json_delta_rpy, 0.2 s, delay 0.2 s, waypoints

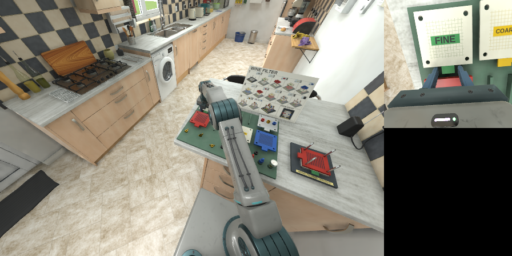R 666 386 37, 17 -1 -98, -2 -100 0, 48. Base. Camera -6 183 669, 59 27 -76, 42 -91 0

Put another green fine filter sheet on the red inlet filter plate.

{"arm": {"position": {"x": 0.9, "y": -0.3, "z": -0.9}, "rotation": {"roll": 0.0, "pitch": 0.1, "yaw": -0.7}, "grip": 0.14}}
